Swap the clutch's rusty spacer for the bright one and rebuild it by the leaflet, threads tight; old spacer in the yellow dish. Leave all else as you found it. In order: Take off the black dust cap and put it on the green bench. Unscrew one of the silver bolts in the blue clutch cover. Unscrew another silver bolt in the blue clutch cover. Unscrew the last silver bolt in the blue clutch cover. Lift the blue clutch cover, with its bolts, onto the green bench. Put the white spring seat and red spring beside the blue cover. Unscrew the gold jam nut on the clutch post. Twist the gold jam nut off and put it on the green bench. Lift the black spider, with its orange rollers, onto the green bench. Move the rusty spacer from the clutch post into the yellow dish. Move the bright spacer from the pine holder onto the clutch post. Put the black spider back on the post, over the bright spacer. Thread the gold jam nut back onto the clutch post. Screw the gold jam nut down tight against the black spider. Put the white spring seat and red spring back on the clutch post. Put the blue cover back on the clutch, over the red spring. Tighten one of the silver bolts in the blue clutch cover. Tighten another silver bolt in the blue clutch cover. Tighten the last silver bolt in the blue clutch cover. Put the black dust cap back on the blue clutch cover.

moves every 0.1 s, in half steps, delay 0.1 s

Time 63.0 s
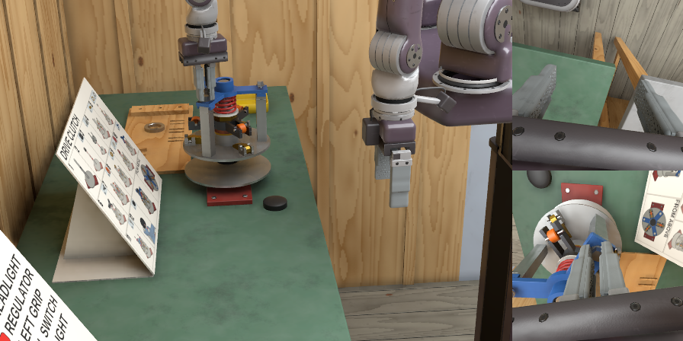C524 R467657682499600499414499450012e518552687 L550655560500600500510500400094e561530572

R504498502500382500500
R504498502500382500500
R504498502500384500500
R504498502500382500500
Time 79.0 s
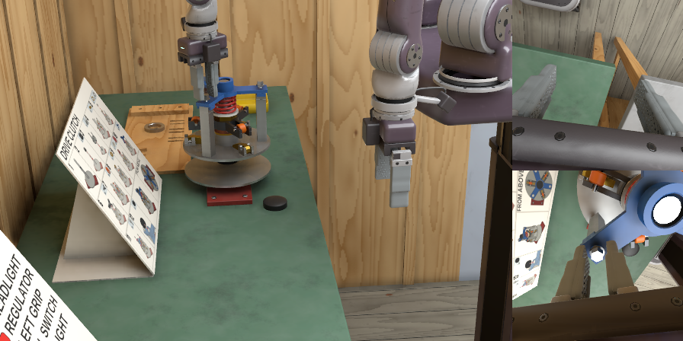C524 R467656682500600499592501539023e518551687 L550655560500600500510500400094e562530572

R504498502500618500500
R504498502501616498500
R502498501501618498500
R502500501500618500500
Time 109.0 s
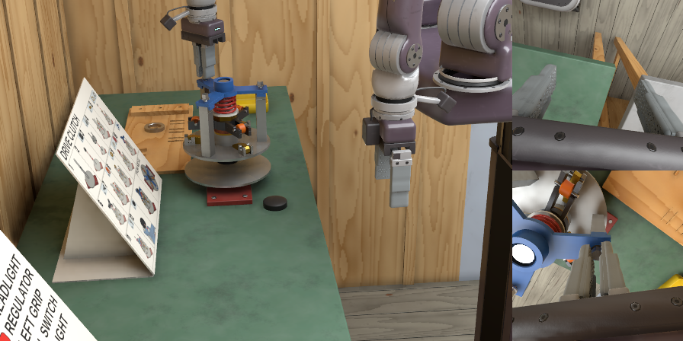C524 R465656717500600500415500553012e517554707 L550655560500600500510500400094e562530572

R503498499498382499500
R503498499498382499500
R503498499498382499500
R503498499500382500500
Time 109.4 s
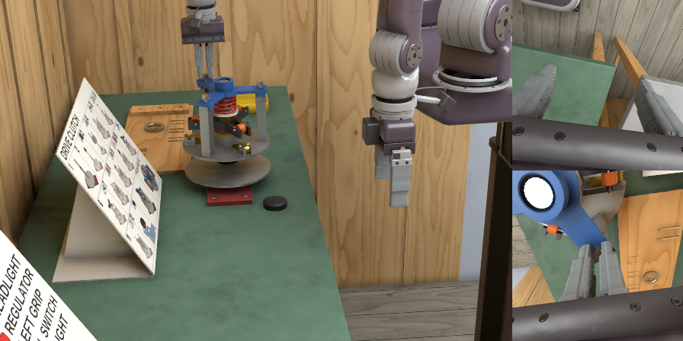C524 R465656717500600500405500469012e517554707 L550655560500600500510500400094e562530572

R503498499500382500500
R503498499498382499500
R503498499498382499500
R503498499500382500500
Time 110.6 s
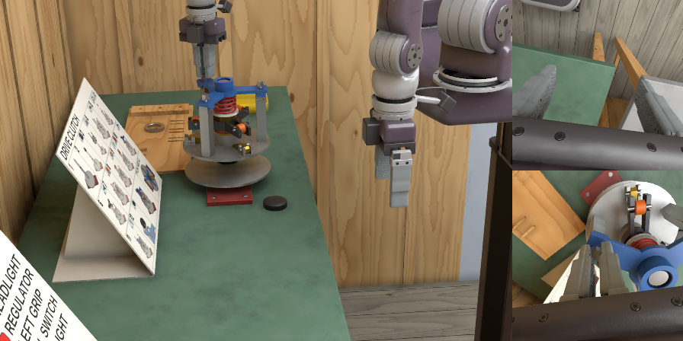C524 R465656717500600500595500470012e517554707 L550655560500600500510500400094e562530572

R502498501499382502500
R502498501500382500500
R502498501500382500500
R502498501499390502500
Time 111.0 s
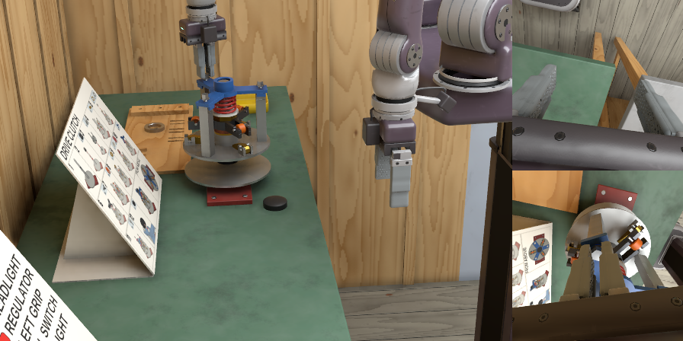C524 R465655717500600500585500553012e517554707 L550655560500600500510500400094e562530572

R502498501499430502500
hold
hold
R502498501500500500500
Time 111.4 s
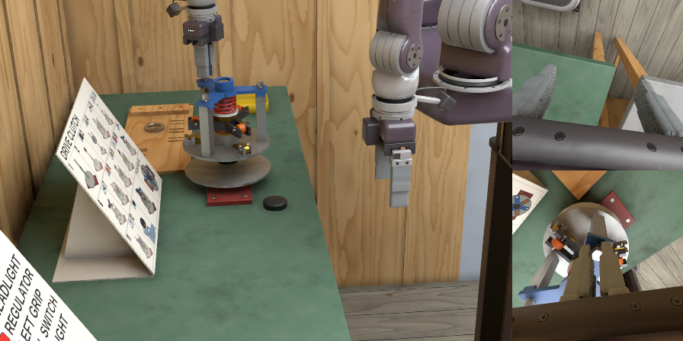C524 R465655717500600500546500589012e517554707 L550655560500600500510500400094e562530572

hold
R502498501500500500511
hold
hold
hold
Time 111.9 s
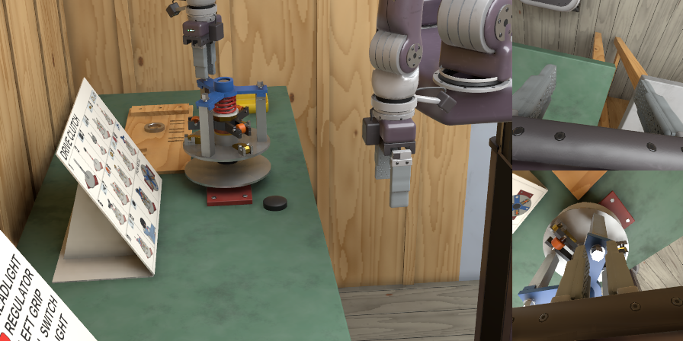C524 R465655717500600500546500589023e517554707 L550655560500600500510500400094e562530572

R503498499500508500500
R503498499500548500500
R502498501500592500500
R502498501500614500500
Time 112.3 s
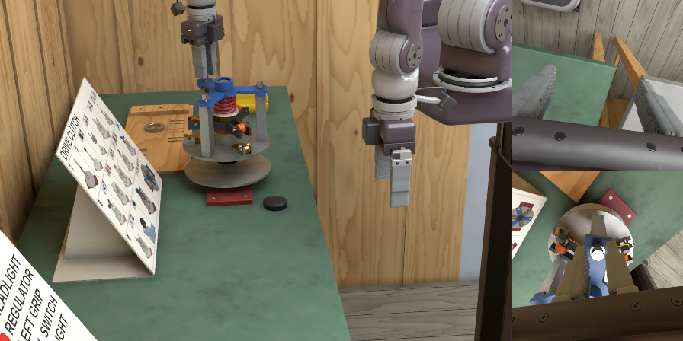C524 R465655717500600500566500575023e517554707 L550655560500600500510500400094e562530572

R502498501500618500500
R503500499500618500500
R503500499501616498500
R502498501501616498500
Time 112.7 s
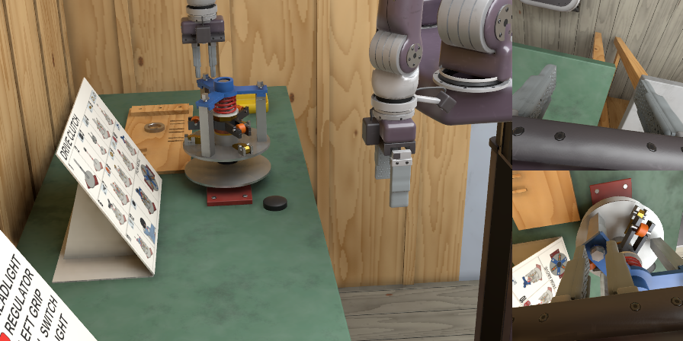C524 R465656717500600500599500488023e517554707 L550655560500600500510500400094e562530572

R502498501502618501500
R502498501502620501500
R503498499500618500500
R503498499500618500500
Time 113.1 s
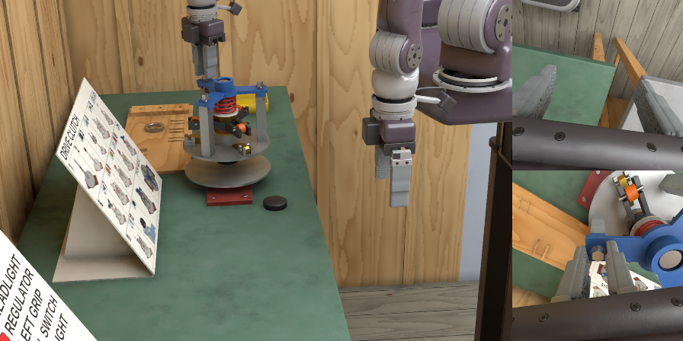C524 R465655717500600500554500416023e517554707 L550655560500600500510500400094e562530572

R502498501500618500500
R502498501500618500500
R502498501500618500500
R503498499500618500500
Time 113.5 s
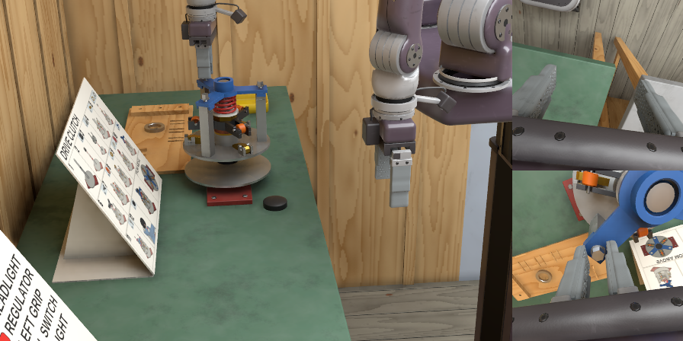C524 R465655717500600500480500402023e517554707 L550655560500600500510500400094e562530572

R503498499500616500500
R503498499500616500500
R502498501500618500500
R500498500500618500500
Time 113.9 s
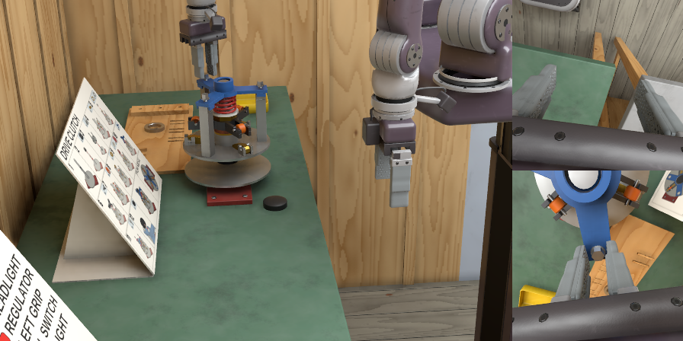C524 R465655717500600500408500461023e517554707 L550655560500600500510500400094e562530572

R502498501500618500500
R502498501500616500500
R503498499502616501500
R503498499502618501500
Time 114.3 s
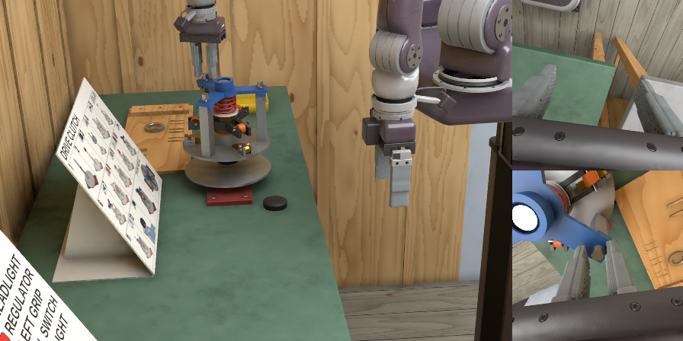C524 R465655717500600500411500546023e517554707 L550655560500600500510500400094e562530572

R503498499500610500500
R502498501500570500500
R502500501500524500477
hold
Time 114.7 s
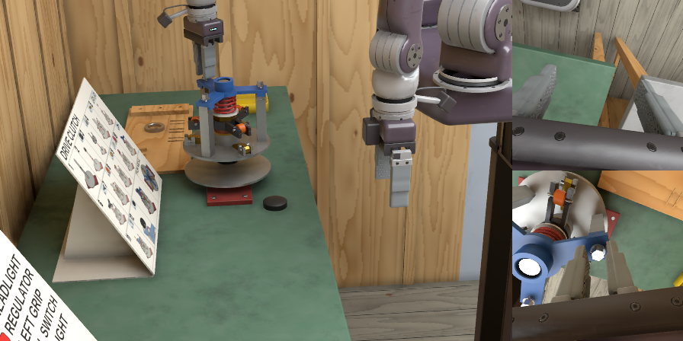C524 R465655717500600500446500584012e517554707 L550655560500600500510500400094e562530572

R502498501500500500500
hold
R502498501500492500500
R502498501500452500500
R502498501500408500500
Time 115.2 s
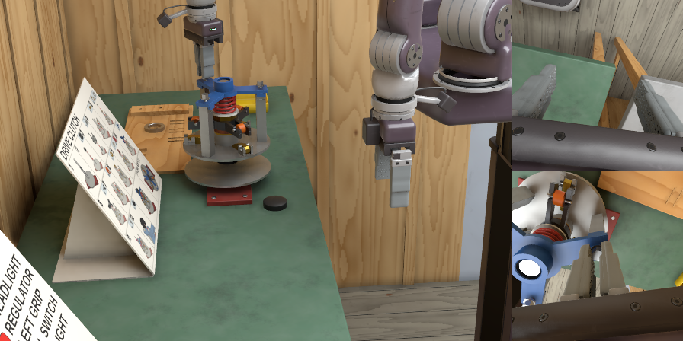C524 R465655717500600500441500581012e517554707 L550655560500600500510500400094e562530572

R502498501499388502500
R503498499499384502500
R503498499500384500500
R503498499500384500500
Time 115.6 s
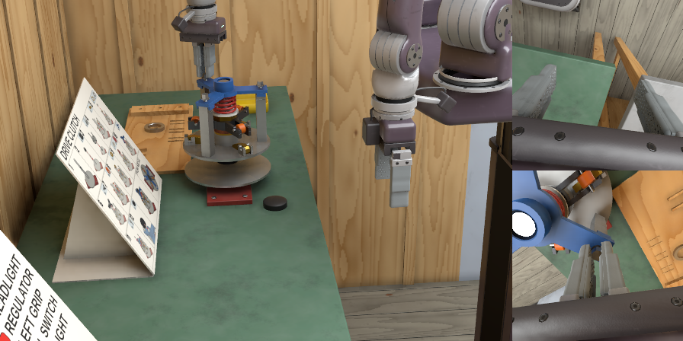C524 R465655717500600500403500523012e517554707 L550655560500600500510500400094e562530572

R503498499498384499500
R503498499498384499500
R503498499500384500500
R503498499500384500500
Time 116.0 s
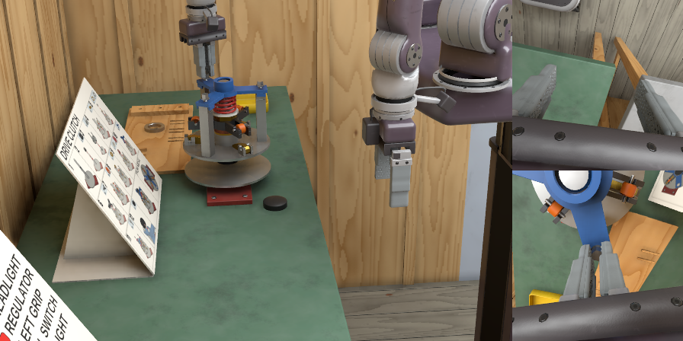C524 R465655717500600500426500433012e517554707 L550655560500600500510500400094e562530572

R502498501498384499500
R502498501498384499500
R503498499499384502500
R503498499499384502500
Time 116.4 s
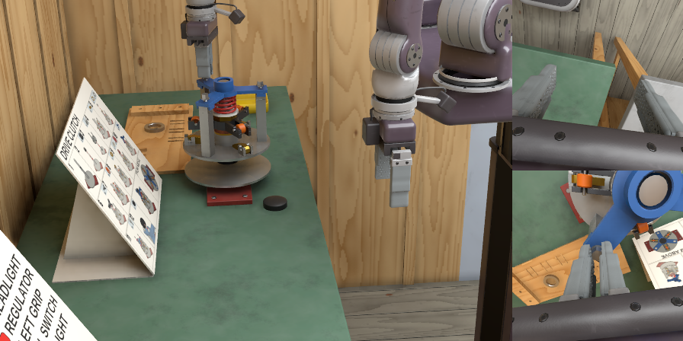C524 R465655717500600500492500400012e517554707 L550655560500600500510500400094e562530572

R502498501500384500500
R502498501500384500500
R502498501500384500500
R502498501500386500500
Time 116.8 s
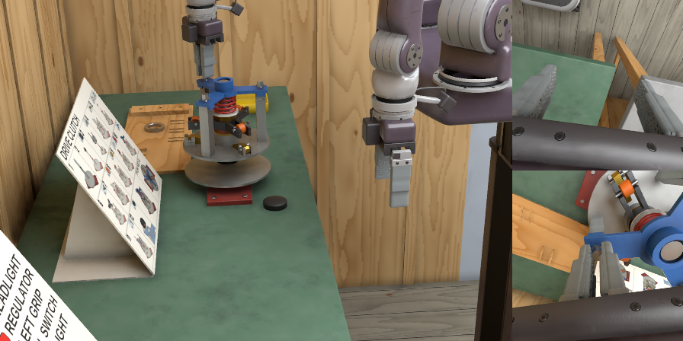C524 R465655717500600500570500429012e517554707 L550655560500600500510500400094e562530572

R502496501500392500500
R502494501500400500500
R503494499497406501500
R503494499497412501500
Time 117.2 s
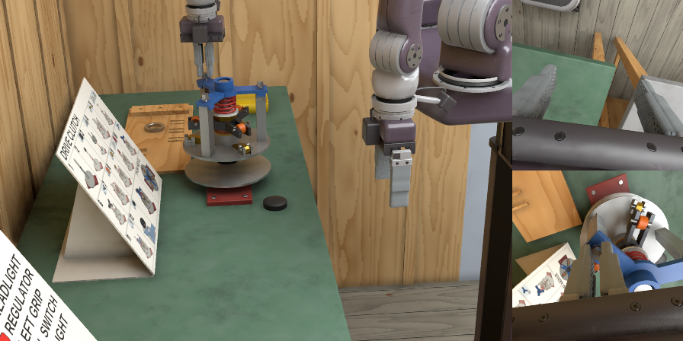C524 R465655717500600500600500501012e517553706 L550655560500600500510500400094e562530572

R502496501500444500500
hold
hold
hold
